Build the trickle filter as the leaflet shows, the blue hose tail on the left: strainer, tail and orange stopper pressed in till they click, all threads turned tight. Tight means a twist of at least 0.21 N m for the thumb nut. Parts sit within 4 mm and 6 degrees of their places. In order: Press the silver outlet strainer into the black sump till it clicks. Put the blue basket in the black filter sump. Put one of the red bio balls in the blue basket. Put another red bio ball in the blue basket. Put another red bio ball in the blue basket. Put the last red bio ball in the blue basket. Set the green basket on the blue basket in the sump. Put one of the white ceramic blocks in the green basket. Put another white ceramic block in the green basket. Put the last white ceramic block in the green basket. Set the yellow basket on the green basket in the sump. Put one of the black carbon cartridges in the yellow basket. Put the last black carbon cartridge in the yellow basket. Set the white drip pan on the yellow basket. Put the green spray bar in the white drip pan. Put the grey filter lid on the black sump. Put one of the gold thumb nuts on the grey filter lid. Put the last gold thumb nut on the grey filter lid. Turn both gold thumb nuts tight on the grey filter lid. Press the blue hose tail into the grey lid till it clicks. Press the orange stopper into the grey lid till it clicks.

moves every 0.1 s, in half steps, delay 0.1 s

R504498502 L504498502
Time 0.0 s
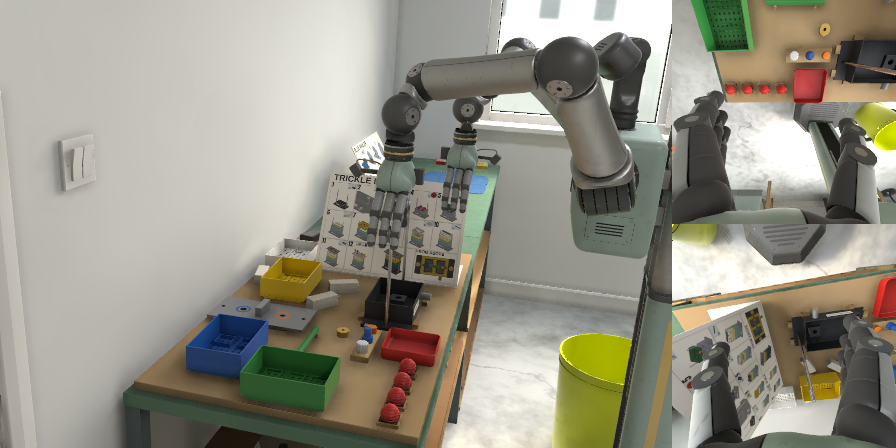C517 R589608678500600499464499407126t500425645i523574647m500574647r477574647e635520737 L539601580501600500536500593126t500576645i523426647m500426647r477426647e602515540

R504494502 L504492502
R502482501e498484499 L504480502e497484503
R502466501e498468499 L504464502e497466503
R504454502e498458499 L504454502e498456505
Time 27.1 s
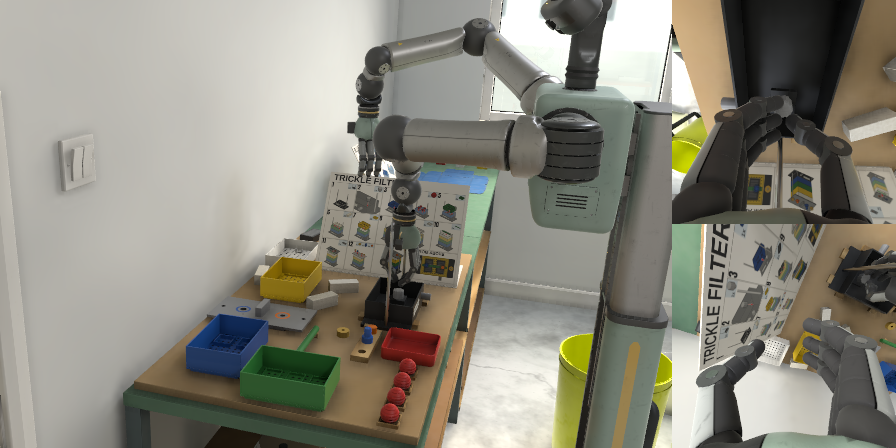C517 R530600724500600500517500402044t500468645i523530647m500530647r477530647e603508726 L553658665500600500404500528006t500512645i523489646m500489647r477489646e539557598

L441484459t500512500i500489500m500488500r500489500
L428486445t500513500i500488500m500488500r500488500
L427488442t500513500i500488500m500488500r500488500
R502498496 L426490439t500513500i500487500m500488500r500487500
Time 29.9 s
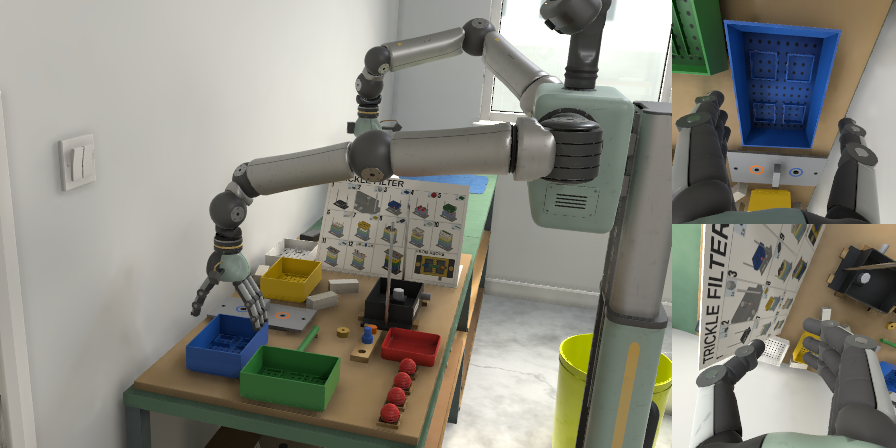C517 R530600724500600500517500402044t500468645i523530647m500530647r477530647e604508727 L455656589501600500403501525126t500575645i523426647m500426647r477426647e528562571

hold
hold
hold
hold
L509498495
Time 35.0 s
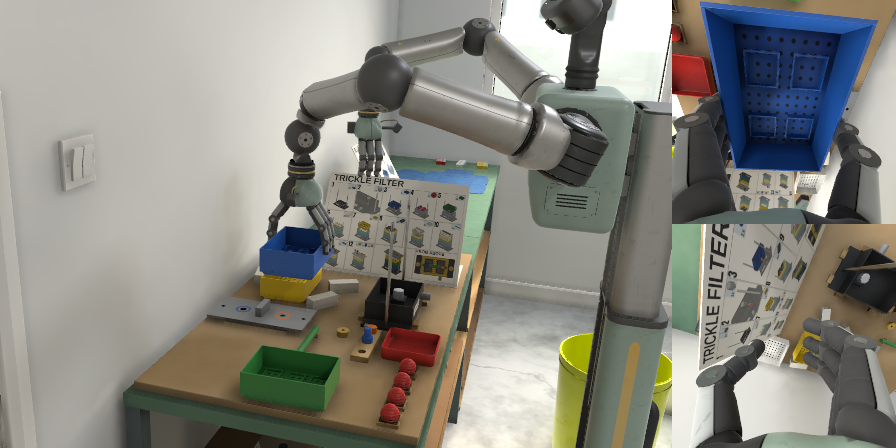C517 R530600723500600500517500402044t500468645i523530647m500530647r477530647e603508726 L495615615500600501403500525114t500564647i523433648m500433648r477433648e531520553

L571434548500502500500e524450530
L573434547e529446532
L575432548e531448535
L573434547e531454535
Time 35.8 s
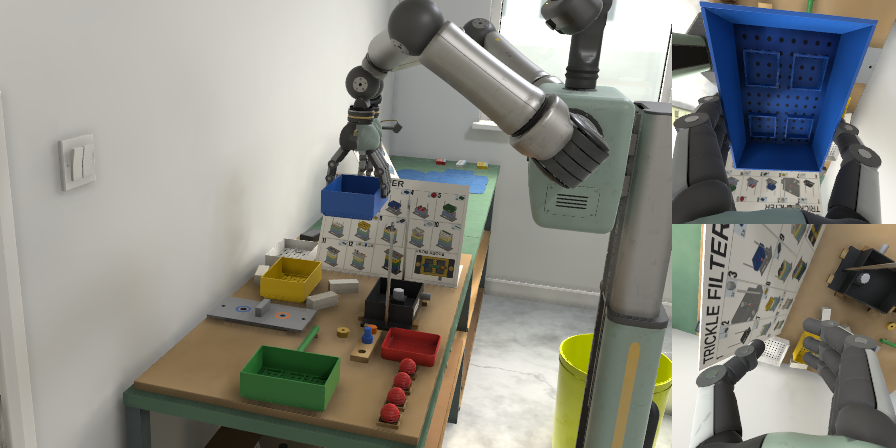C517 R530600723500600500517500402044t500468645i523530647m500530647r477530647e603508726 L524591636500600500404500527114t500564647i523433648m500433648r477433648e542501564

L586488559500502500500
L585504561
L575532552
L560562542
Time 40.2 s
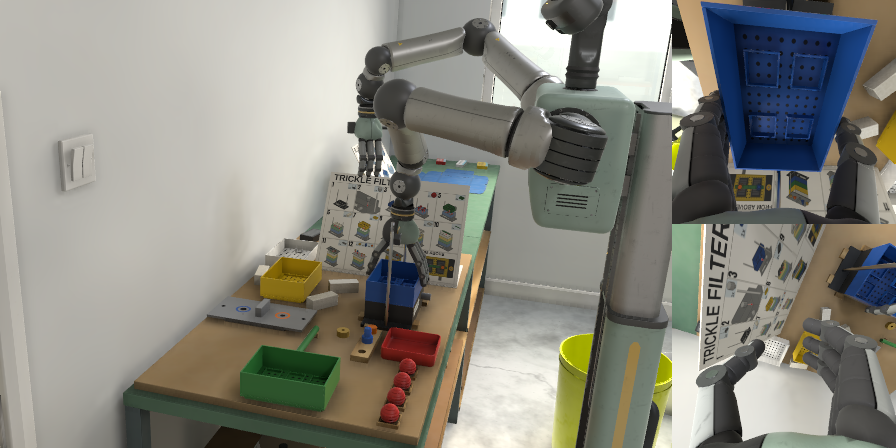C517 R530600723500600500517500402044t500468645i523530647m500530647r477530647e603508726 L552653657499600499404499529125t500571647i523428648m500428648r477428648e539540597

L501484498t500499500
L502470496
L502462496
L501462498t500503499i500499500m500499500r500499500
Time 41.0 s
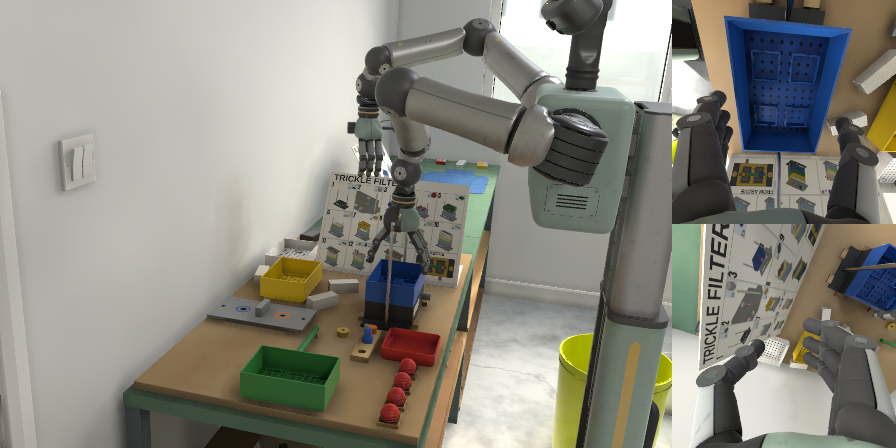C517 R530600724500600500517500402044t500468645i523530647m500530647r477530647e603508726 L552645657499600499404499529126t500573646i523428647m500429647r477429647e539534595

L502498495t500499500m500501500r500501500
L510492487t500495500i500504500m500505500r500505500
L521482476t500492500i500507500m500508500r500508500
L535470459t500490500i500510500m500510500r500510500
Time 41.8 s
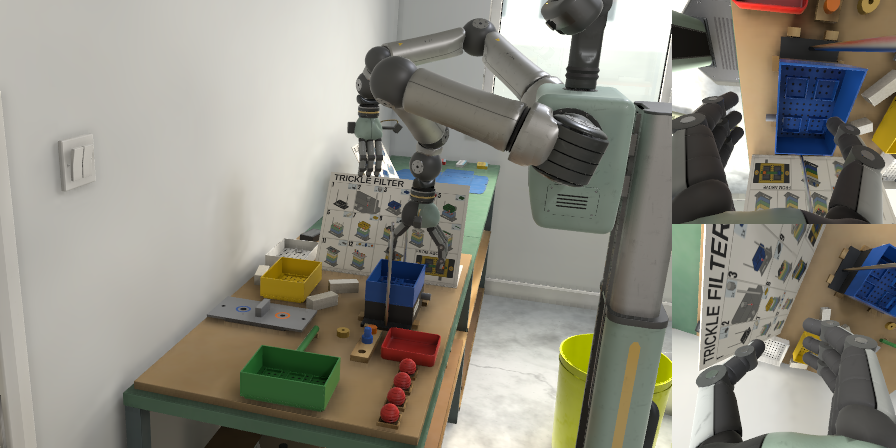C517 R530600723500600500517500402044t500468645i523530647m500530647r477530647e603508726 L562638642499600500404499529098t500560645i523443647m500444646r477444646e536528586

L533502410t500494500i500511500m500511500r500511500e485490454
L519512406t500492500i500511500m500511500r500511500
L507518405t500491500i500512500m500512500r500512500
L493522405t500490500i500512500m500512500r500512500
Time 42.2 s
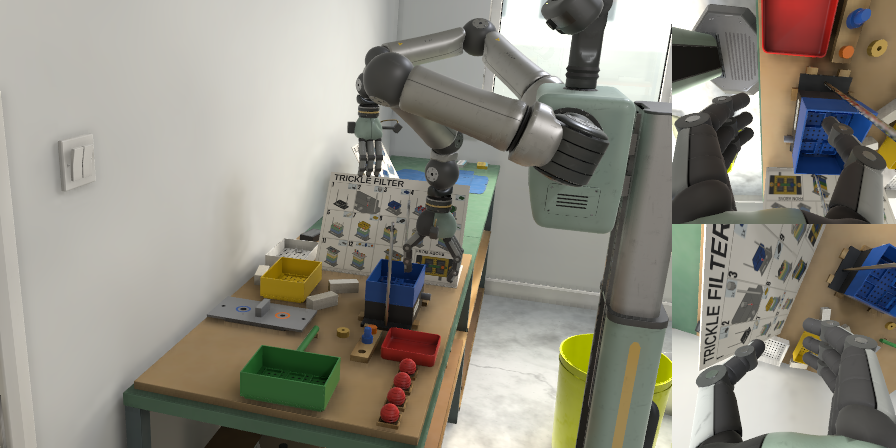C517 R530600724500600500517500402044t500468645i523530647m500530647r477530647e603508726 L568639623499600500404499529079t500554645i523455646m500457646r477457646e532526575

L482524405t500490500i500510500m500505500r500505500
L473526407498498499500t500490500i500505500m500505500r500505500
L467528409t500490500i500504500e488516407
L467528411t500490500i500502500e492520398
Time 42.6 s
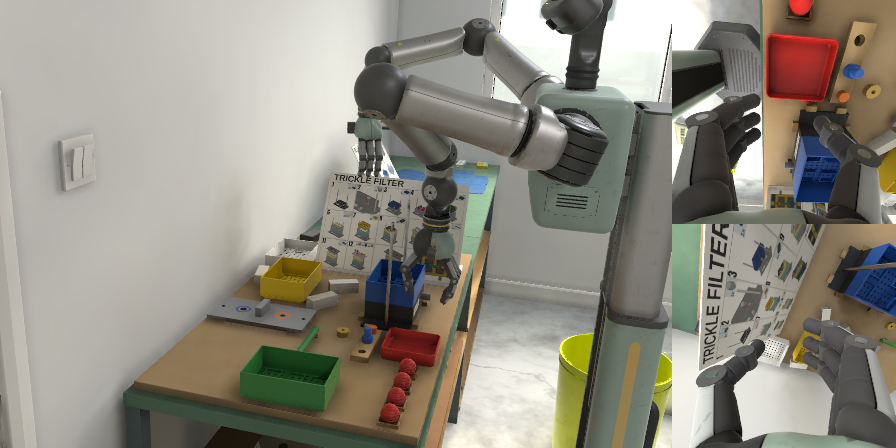C517 R530600723500600500517500402044t500468645i523530647m500530647r477530647e603508726 L562645601499600500404499528059t500542645i523465647m500466646r477466646e527530553

L465528415t500496500i500504500m500503500r500503500e496546380
L465530415t500484497i500510499m500510499r500510499e504568366
L467532416500500500500t500498500i500501500m500500501r500500501e519570366
L469540421t500498500i500498500m500498500r500498500e529564384
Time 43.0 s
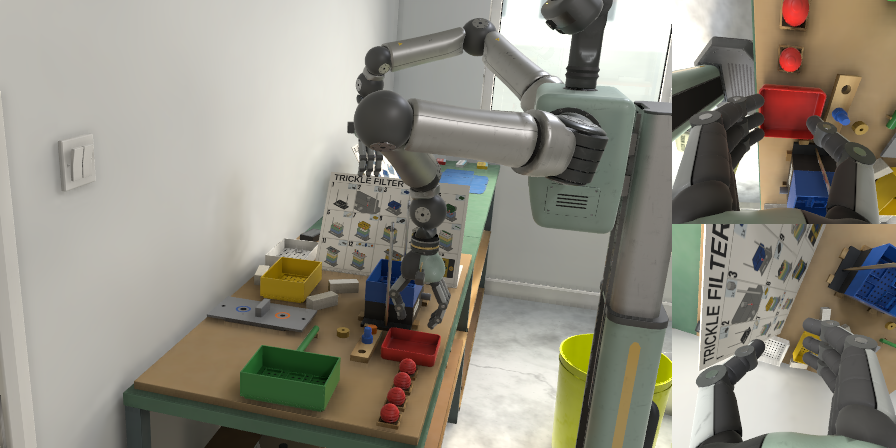C517 R530600723500600500517500402044t500468645i523530647m500530647r477530647e603508726 L554652583500600500404500528042t500532644i523472646m500472646r477472646e529543525

L475546432t500503501e529560408
Re495500498 L484542461e521552448
L497534488m500499500r500499500e509538484
L500520500
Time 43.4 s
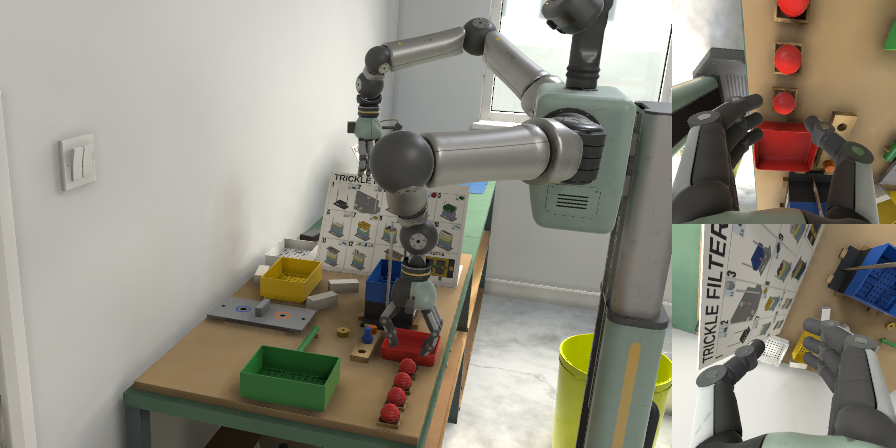C517 R530600723500600500517500402044t500468645i523530647m500530647r477530647e603508726 L550660573500600500404500528049t500534645i523468646m500467646r477467646e533552512

hold
L502500501500500500500
L503498499
L503500499
L500508500498500499500
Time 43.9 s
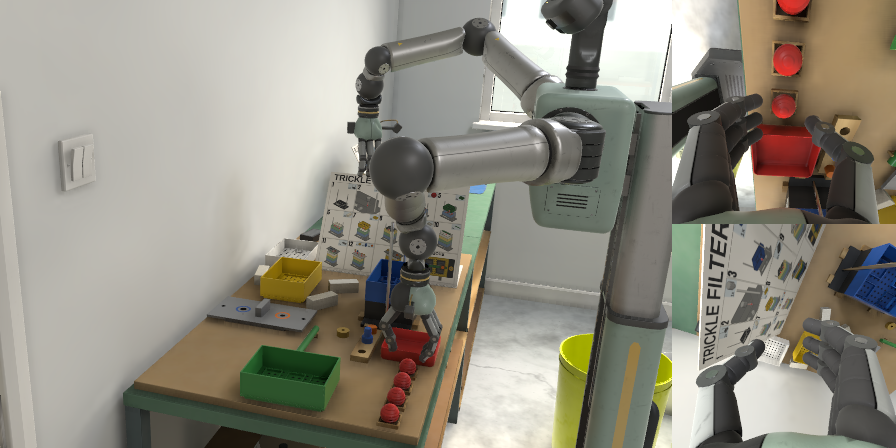C517 R530600723500600500517500402044t500468645i523530647m500530647r477530647e603508726 L550662573500600500404500528049t500534645i523467646m500467646r477467646e534554511

L498520499499502497500
L500530500
L501536498500500500500
L501532498
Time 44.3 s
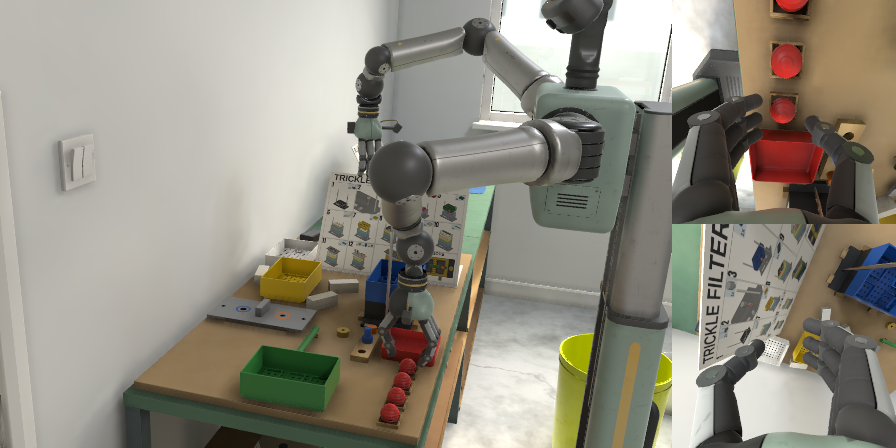C517 R530600723500600500517500402044t500468645i523530647m500530647r477530647e603508726 L550666574501600500404502529049t500534645i523467646m500467646r477467646e533557512

L503522497
L503512499
hold
hold
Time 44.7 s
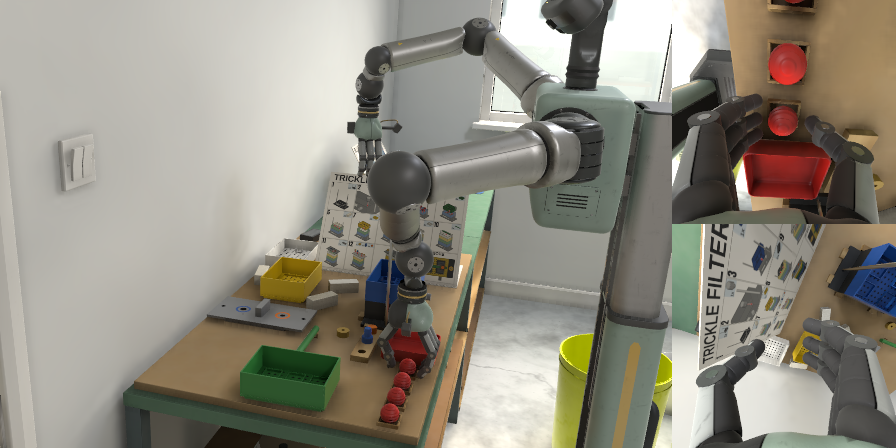C517 R530600723500600500517500402044t500468645i523530647m500530647r477530647e603508726 L550672573501600499404501529049t500534645i523467646m500467646r477467646e533560513

hold
hold
hold
L502498501
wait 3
Lt500496500i500503500m500503500r500503500
Lt500495500i500505500m500507500r500507500
Lt500495500m500505500r500505500
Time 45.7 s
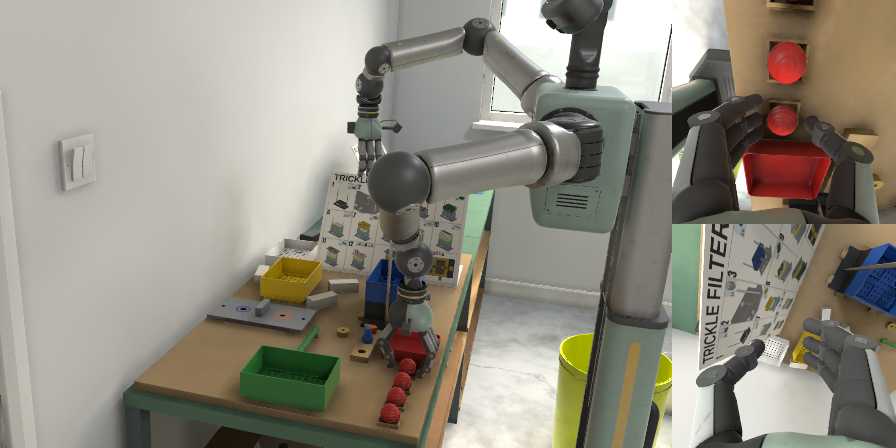C517 R530600723500600500517500402044t500468645i523530647m500530647r477530647e603508726 L550672574501600500404501529045t500532645i523469646m500469647r477469647e533560513

Lt500495500i500505500m500505500r500505500
Lt500495500i500505500m500505500r500505500
Lt500495500i500505500
Lt500495499i500502500m500502500r500502500
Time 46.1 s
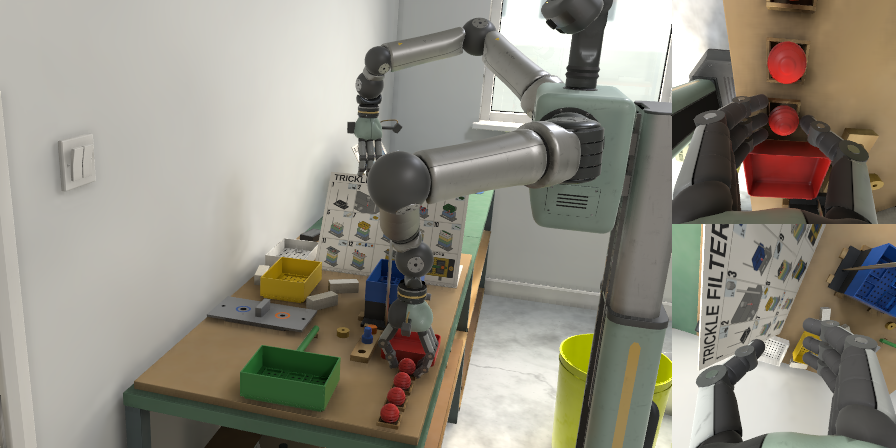C517 R530600723500600500517500402044t500468645i523530647m500530647r477530647e603508726 L550672574501600500404501529035t500528645i523474646m500475646r477475646e533560513

Lt500485495i500507498m500507498r500507498
Lt500477491i500511497m500512496r500511497
Lt500481492i500509497r500509497
L503490499t500487496i500505499m500513497r500506499
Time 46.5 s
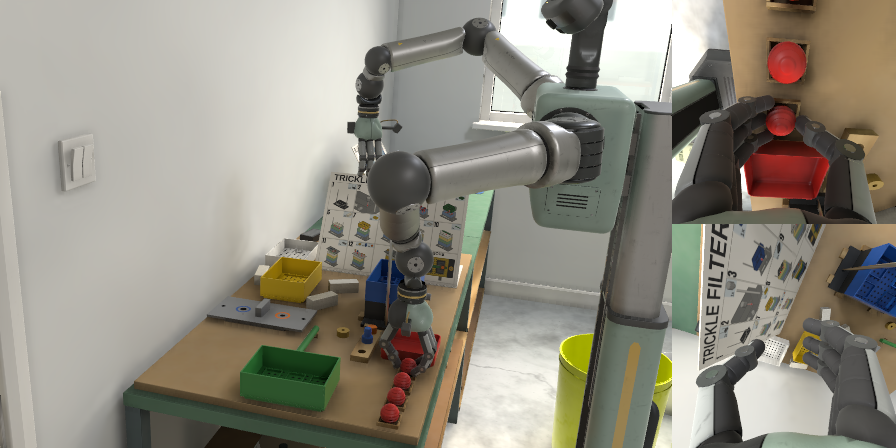C517 R530600723500600500517500402044t500468645i523530647m500530647r477530647e603508726 L550672574501600500404501529030t500520643i523483645m500472647r477483645e533560513

L503476499500498500500t500493499i500500501m500513498r500500501
L509460510503490499500t500497500i500498501m500512498r500497501
L520450528504478500500t500499500i500497501m500511498r500495501
L530448546505468498500t500500501i500495501m500509498r500496501e485478535
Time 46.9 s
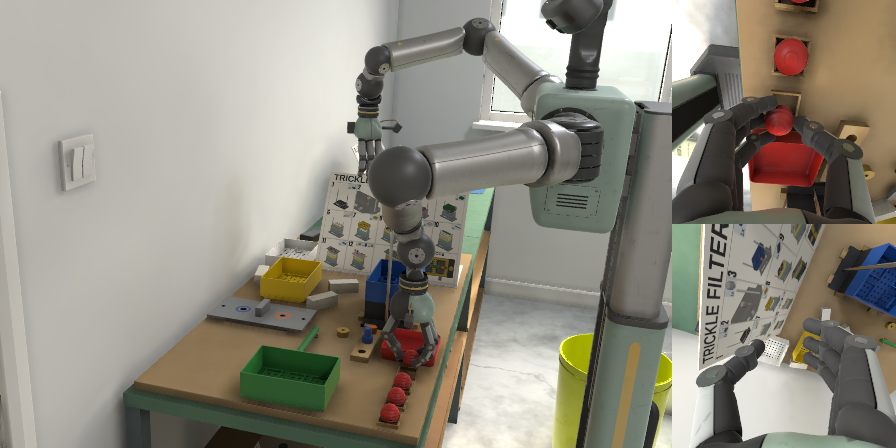C517 R530600723500600500517500402044t500468645i523530647m500530647r477530647e603508726 L551665575501600501403501524031t500520644i523483645m500471647r477483645e533558513

L538454558504466495500t500501500r500497501e476480551
L540458568506466496500r500498501e475484561
L543462567506466496500t500500499i500498501m500506499r500498501
L545462568506464496500t500499500
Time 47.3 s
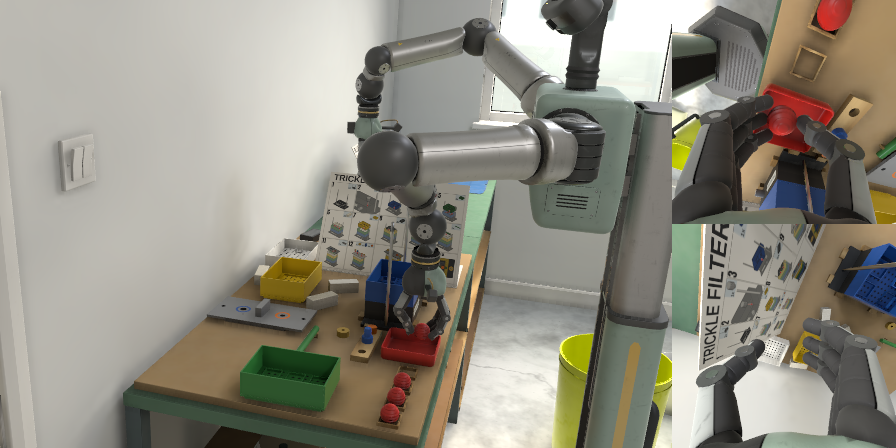C517 R530600723500600500517500402044t500468645i523530647m500530647r477530647e603508726 L559656588503600506400503499032t500524645i523479646m500474647r477480646e529554522

L544464565506464496500t500499500
L543462567504466495500t500498500m500505499
L540464568505466493500m500504499
Re496502498 L536466568505464493500r500499500e495484567
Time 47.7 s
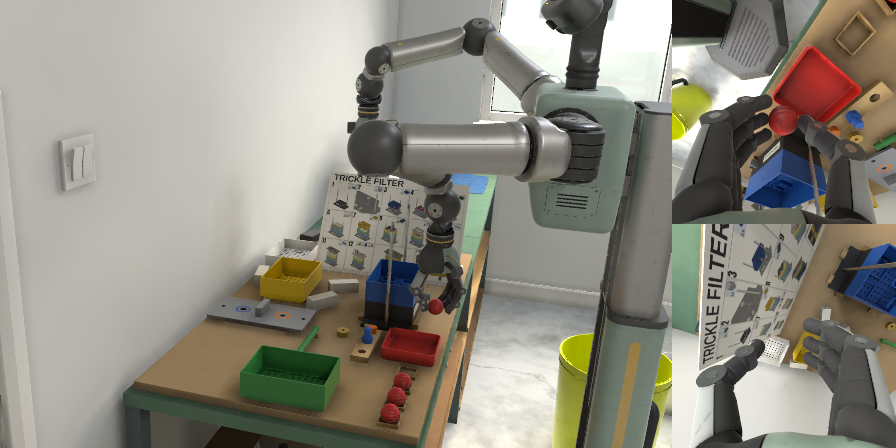C517 R530600723500600500517500402044t500468645i523530647m500530647r477530647e603508726 L569647605504599511405507470033t500525645i523478646m500475647r477479646e525551543

Re496502498 L528470567505466493500i500499500e498484560
L517474566507466494500t500498500e501490553
L505476568508466492500m500503500
L493482567506466492500
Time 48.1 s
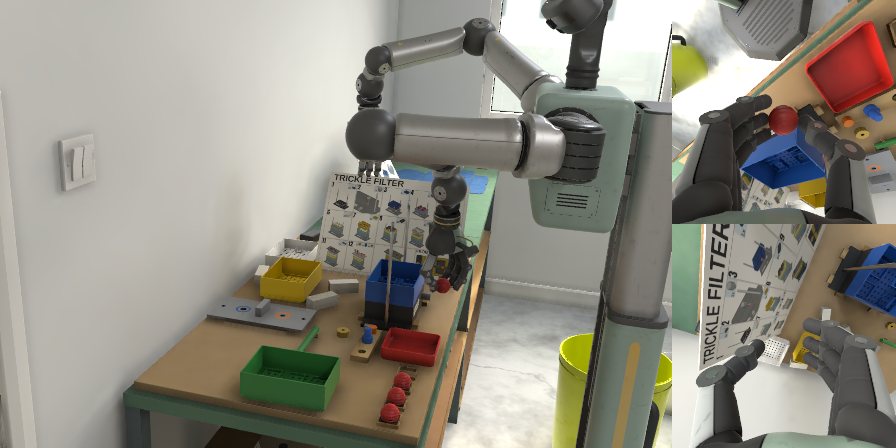C517 R530600724500600500517500402044t500468645i523530647m500530647r477530647e603508726 L573641620506599516417513446033t500525645i523477646m500475647r477478647e525549555

L482488566506466492500
L470492568506466492500m500503499
L461496568506466492500
L455498568504466491500
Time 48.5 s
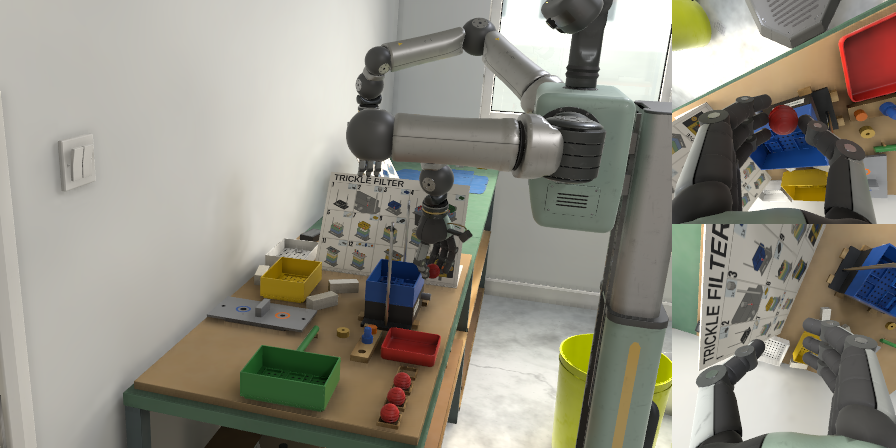C517 R530600724500600500517500402044t500468645i523530647m500530647r477530647e603508726 L568639634507598520432520430033t500525646i523477647m500475647r477478647e525550559

L452498571504468491500
L450500570506468492500e502508525
L453502569506466492500
L453506567504468491500
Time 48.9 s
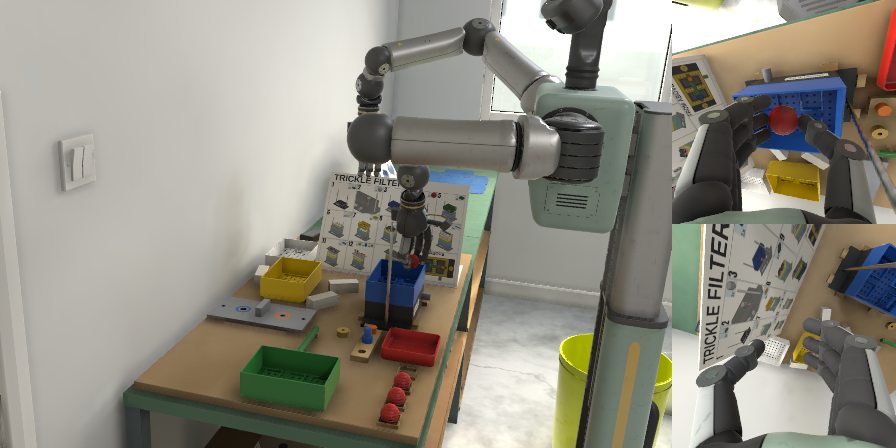C517 R530600724500600500517500402044t500468645i523530647m500530647r477530647e603508726 L557640650509596525453526416033t500525646i523477647m500475647r477478647e526552565

L454516565505468489500
L466526548505476493500
L484534521
L497528501502498501500
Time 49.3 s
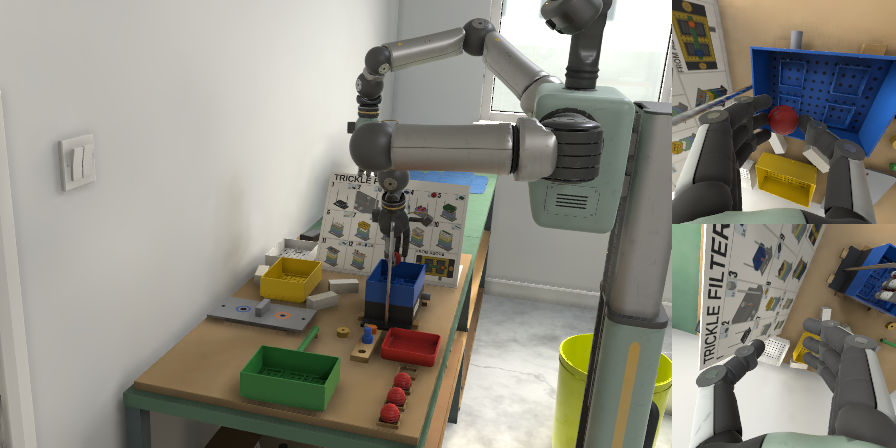C517 R530600724500600500517500402044t500468645i523530647m500530647r477530647e603508726 L549645663510595529473530409033t500525646i523477647m500475647r477478647e527558572

hold
L502500496
hold
hold
L497510501
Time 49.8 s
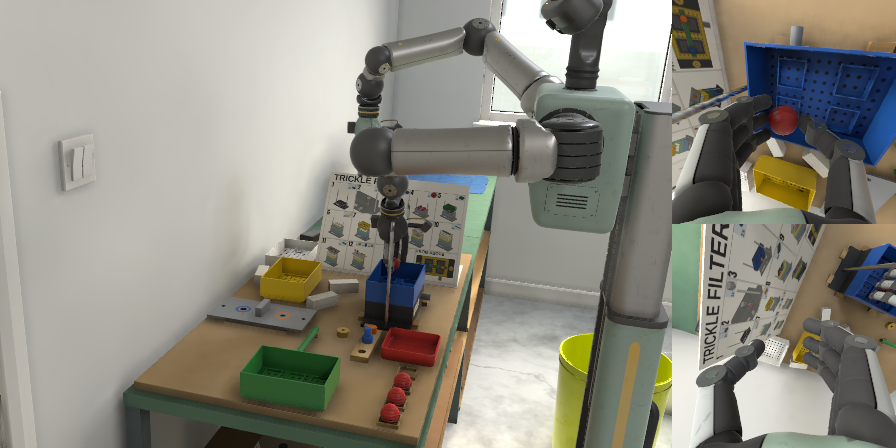C517 R530600723500600500517500402044t500468645i523530647m500530647r477530647e603508726 L549647662509595529473531409033t500525646i523477647m500475647r477478647e528560571

L496522505500498500500
L496530505
L496534505
L497528501
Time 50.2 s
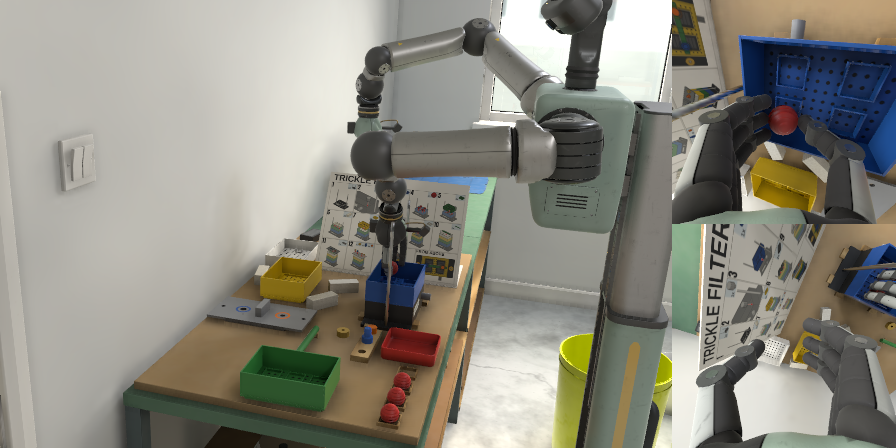C517 R530600724500600500517500402044t500468645i523530647m500530647r477530647e603508726 L548652664509595529474531409033t500525646i523477647m500475647r477478647e528563573

L501520498
L503510499
hold
hold
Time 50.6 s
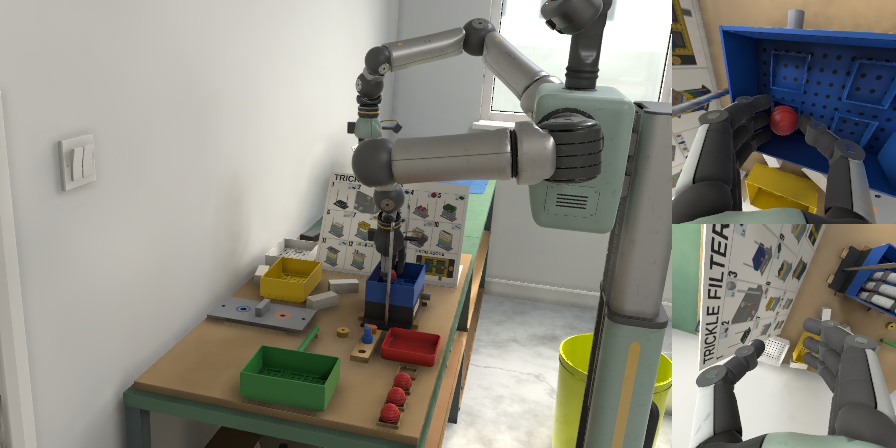C517 R530600723500600500517500402044t500468645i523530647m500530647r477530647e603508726 L547656664509595529474531409033t500525646i523477647m500475647r477478647e529565574

L502498496
Lt500499500m500502500
Lm500501500
Lt500501500m500499500
Li500499500r500499500
Lt500502500i500498500m500499500r500498500
Lm500499500
Lt500504500i500496500m500497500r500496500
